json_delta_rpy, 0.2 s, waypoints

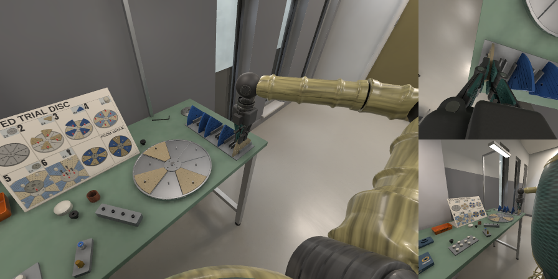R 581 -477 92, 0 0 -100, 98 22 0, 6. Base. Head -31 41. Camera 123 -45 612, 65 -39 -65, -52 -86 0

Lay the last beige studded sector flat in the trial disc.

{"arm": {"position": {"x": 0.2, "y": -0.8, "z": 8.4}, "rotation": {"roll": 0.0, "pitch": -0.1, "yaw": 0.0}, "grip": 0.00}}
